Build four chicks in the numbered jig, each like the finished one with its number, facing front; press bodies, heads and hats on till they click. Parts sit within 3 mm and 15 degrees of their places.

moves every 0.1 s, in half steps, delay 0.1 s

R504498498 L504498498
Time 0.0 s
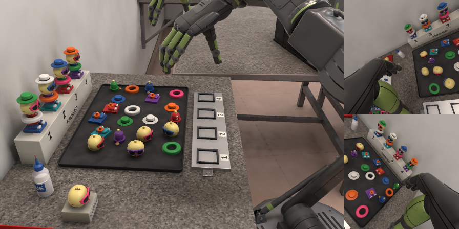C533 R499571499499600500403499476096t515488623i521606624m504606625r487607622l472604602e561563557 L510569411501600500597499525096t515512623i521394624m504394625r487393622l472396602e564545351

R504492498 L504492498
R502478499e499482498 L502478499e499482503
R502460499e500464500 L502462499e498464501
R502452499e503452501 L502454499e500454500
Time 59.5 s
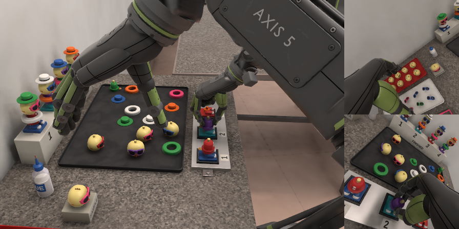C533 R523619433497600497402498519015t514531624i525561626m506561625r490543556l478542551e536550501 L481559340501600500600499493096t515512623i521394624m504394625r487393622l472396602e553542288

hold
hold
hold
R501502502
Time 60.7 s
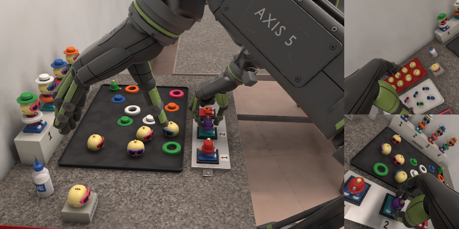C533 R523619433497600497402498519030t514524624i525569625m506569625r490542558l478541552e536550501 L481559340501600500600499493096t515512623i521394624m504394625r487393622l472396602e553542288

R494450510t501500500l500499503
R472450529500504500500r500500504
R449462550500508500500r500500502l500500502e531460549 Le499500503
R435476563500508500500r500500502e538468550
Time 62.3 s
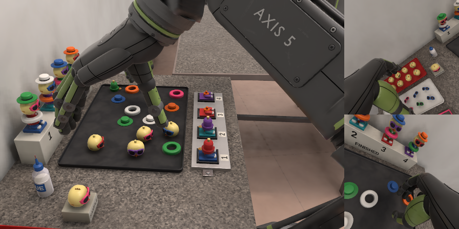C533 R472610479500600499409500540033t515522624i524571626m506571626r490541566l479539560e550540520 L481559340501600500600499493096t515512623i521394624m504394625r487393622l472396602e553543288

R431512565501508502500
R433516564501508502500
R434518561503510501500
R443514552503508501500e472516465
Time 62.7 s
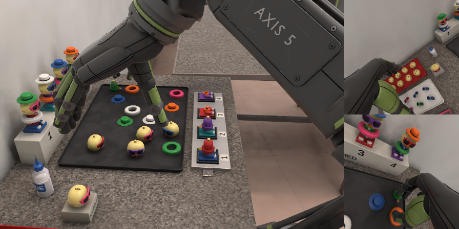C533 R457613493500600499411501546033t515522624i524571626m506571626r490541566l479539560e546543516 L481559340501600500600499493096t515512623i521394624m504394625r487393622l472396602e553542288

R455512540500506500500e474514466
R476508523
hold
hold
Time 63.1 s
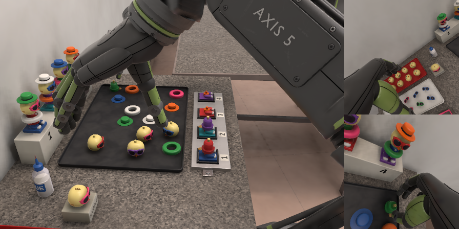C533 R449616500501600500413501549033t515523624i524571626m506571626r490541566l479539560e541546510 L481559340501600500600499493096t515512623i521394624m504394625r487393622l472396602e553542288

R503496501501500502500
R503500501
R503520501
R504540503
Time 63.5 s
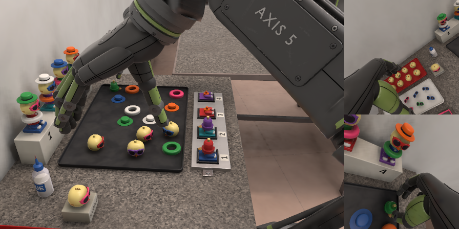C533 R449617501500600500413500549033t515523624i524571626m506571626r490541566l479539560e542546510 L481559340501600500600499493096t515512623i521394624m504394625r487393622l472396602e553542288

R504542503
R503532501t500505500i500494500m500494500
R504518498
Rt500505500i500494500m500494500
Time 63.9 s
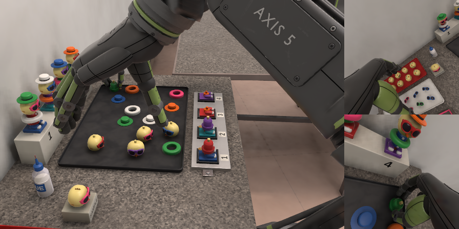C533 R449625501501600500413500549028t515525624i524568626m506569626r490541566l479539560e541551509 L481559340501600500600499493096t515512623i521394624m504394625r487393622l472396602e553542288

R503500501t500504500i500494500m500494500
Rt500504500i500494500m500494500
Rt500504500i500494500m500494500
Rt500501499i500498499m500499499
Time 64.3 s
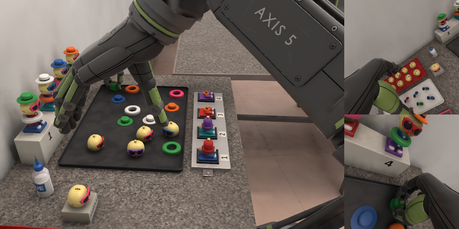C533 R449625501500600500413500549018t515528625i524562626m506562626r490541566l479539560e541552509 L481559340501600500600499493096t515512623i521394624m504394625r487393622l472396602e553542288

Rt501507498i499497498m500498498r500500499l500500499
R504496498500498500500t501513497i499495498m500496498r500500497l500500497
R513476494500488500500t502516496i499493498m500493498
R525456488500474500500i499492498m500493498r500500497
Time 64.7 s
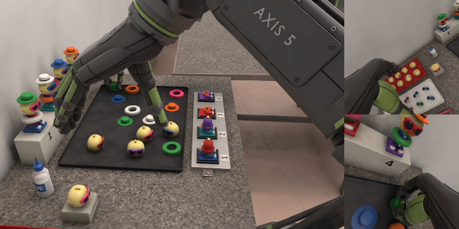C533 R450625500501600500412500548017t515530624i524561625m506561625r490541565l479540558e541552509 L481559340501600500600499493096t515512623i521394624m504394625r487393622l472396602e553542288

R541454480500458500500i498491497m500492497r500500497l501500498e537468549
R553462472498444501500l501501498e546470553
R558472469498436501500r500500497l501501498e550480551
R558478469500434500500r500500497l500500498e546488544
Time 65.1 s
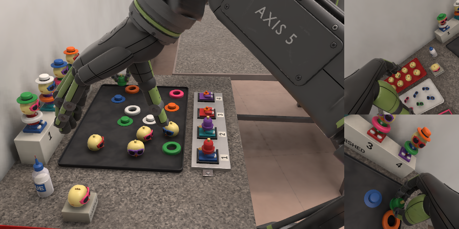C533 R459616495500600500401500515016t515530624i524561625m506561626r490541561l479540556e549545519 L481559340501600500600499493096t515512623i521394624m504394625r487393622l472396602e553542288

R560486468500434500500e540496536
R559484467498434501500r500501497l500500498
R558486467497434499500
R559492467499434498500
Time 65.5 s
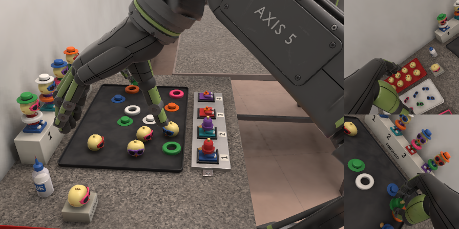C533 R471613489499600501406500467016t515530624i523561625m506561626r491541558l479540553e558544527 L481559340501600500600499493096t515512623i521394624m504394625r487393622l472396602e553542288

R559492467500434500500r499501498l500501498
R560494468499436498500
R558494467499436498500
R558496467499434498500e503510501
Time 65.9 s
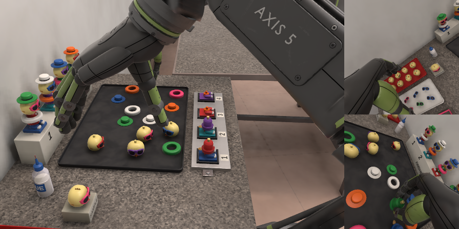C533 R483612482500600501432501427016t515530624i523561625m506561626r490542556l478541551e564546531 L481559340501600500600499493096t515512623i521394624m504394625r487393622l472396602e553542288

R559496467497434499500e496508497
R559496467498434501500
R559498467500434500500
R559500467500434500500
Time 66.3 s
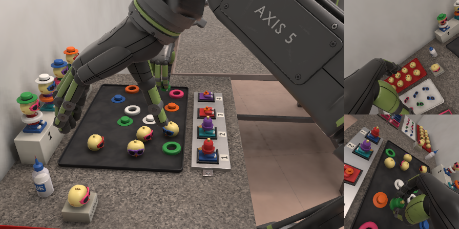C533 R496612474499600500474500403016t515530624i523561625m506561626r490542556l478541551e565548531 L481559340501600500600499493096t515512623i521394624m504394625r487393622l472396602e553542288

R558498469500436500500
R558498469500436500500e480500487
R558498467499434498500e477498485
R558500467499434498500e472504480
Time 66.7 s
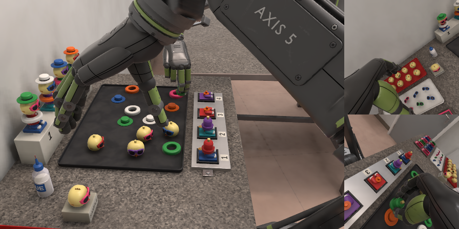C533 R508612467499600500523500403016t515530624i523561625m506561626r490542556l478541551e562550529 L481559340501600500600499493096t515512623i521394624m504394625r487393622l472396602e553542288

R558500467500436500500e472506478
R558500469500438500500e472500478
R555502471500440500500
R548502475500448500500
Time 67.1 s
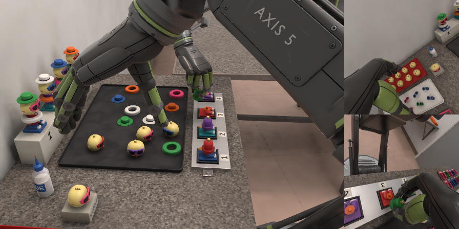C533 R520612460499600500565500424016t515530624i523561625m506561626r490542556l478541551e556550525 L481559340501600500600499493096t515512623i521394624m504394625r487393622l472396602e553542288

R529500486500470500500
hold
hold
hold
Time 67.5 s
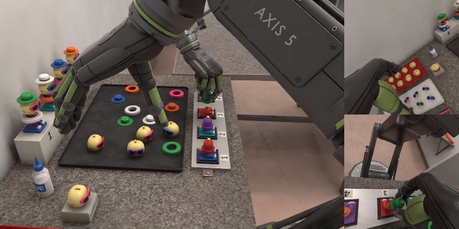C533 R525613458499600500579500438016t515530624i523561625m506561626r490542556l478541551e553551523 L481559340501600500600499493096t515512623i521394624m504394625r487393622l472396602e553542288

R504506503500506500500
R505516502500512500500
R505518502
R503516501500504500500
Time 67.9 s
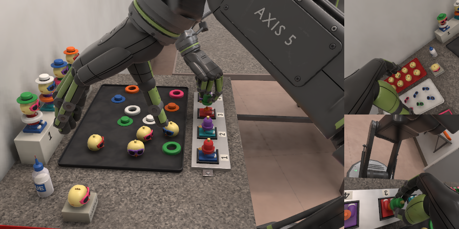C533 R526615458500600500575500434016t515530624i523561625m506561626r490542556l478541551e554552523 L481559340501600500600499493096t515512623i521394624m504394625r487393622l472396602e553542288

R501514502
R501514502
R503508501
hold
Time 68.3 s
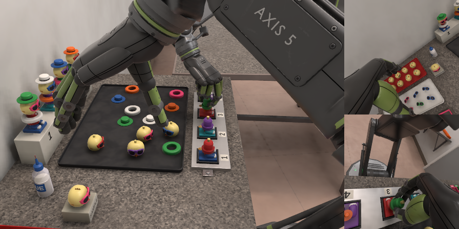C533 R525619458500600500575500433016t515530624i523561625m506561626r490542556l478541551e554553523 L481559340501600500600499493096t515512623i521394624m504394625r487393622l472396602e553542288

hold
hold
R500504500t502515496i499492498r500501500l500501500
R500512500
R503514501500502500500
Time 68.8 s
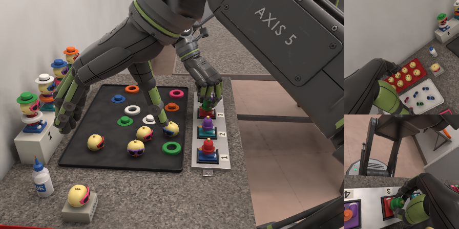C533 R525619458500600500575500433016t515530624i524561626m506560625r490542556l478542551e554554523 L481559340501600500600499493096t515512623i521394624m504394625r487393622l472396602e553542288

R503516501
R501516502
R501514502
R501508502
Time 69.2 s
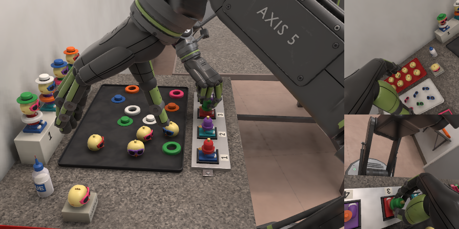C533 R526620458499600499574500433015t515529624i524560626m506560625r490543556l478542551e554554523 L481559340501600500600499493096t515512623i521394624m504394625r487393622l472396602e553542288

R501500502
R501494502
R503492501
R503492501
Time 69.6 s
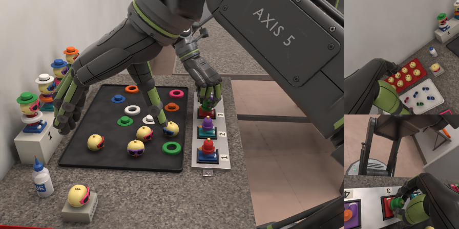C533 R525619458500600500574500433016t515530624i524561626m506560625r490543556l478542551e554554523 L481559340501600500600499493096t515512623i521394624m504394625r487393622l472396602e553542288

R503494501
hold
hold
R503500501
R503502501t501511497i499493498m500494498
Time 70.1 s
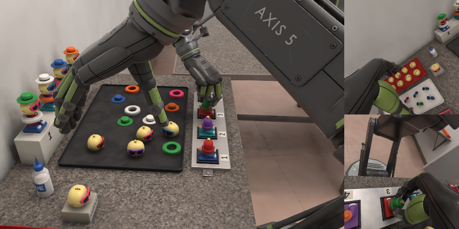C533 R525619458500600500574500433016t515530624i524561626m506560625r490543556l478542551e555554523 L481559340501600500600499493096t515512623i521394624m504394625r487393622l472396602e553542288

R503504501t500504499i500498499m500498499
Rt500499500i500501500m500501500
Rt500497500i500503500m500503500
Rt500495500i500505500m500505500
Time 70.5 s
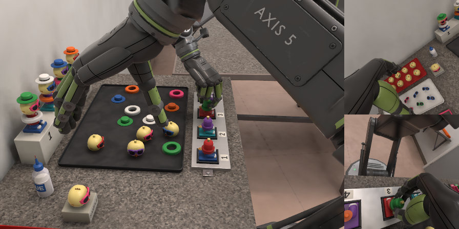C533 R525619458500600500574500433018t515528625i524561626m506561626r490543556l478542551e555554523 L481559340501600500600499493096t515512623i521394624m504394625r487393622l472396602e553542288

R503496501t500492500i500511500m500511500r500499502l501498502
R501488502t500495500i499508500m500508500r500498506l500499503
R499466503500502500500t500499500r500499504l500499504e499478503
R495446507500508500500r500499503l500499503
